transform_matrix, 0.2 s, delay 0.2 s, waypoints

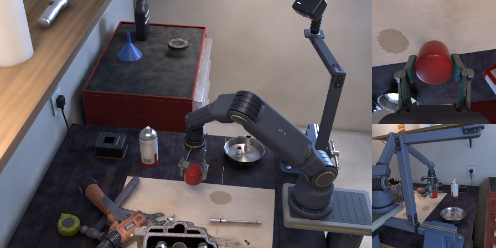R 474 -132 941, 0 0 -100, 99 -13 0, 60. Camera 378 979 2000, 9 -79 -61, -99 -12 1
matrix: 0.126 0.992 0.003 0.474 0.992 -0.126 -0.004 -0.132 -0.004 0.004 -1.000 0.941; gripper: 0.060

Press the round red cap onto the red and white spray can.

matrix: 0.075 0.997 0.003 0.511 0.997 -0.075 -0.004 -0.160 -0.004 0.004 -1.000 1.018; gripper: 0.057
